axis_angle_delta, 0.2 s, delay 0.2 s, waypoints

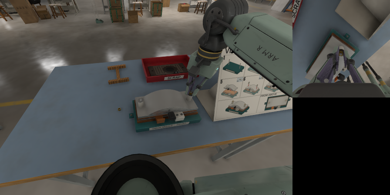R 520 -253 971, 0 0 -100, -80 -59 0, 12. Base. Head -10 48. Camera 234 -14 1285, 66 -12 -74, -17 -98 0

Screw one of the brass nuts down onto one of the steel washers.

position: 0.0 0.1 0.0; rotation: 0.01 0.00 -1.00 50.9; gripper: 0.8
base: 0.0 0.0 0.0
head: 0.8 -0.2
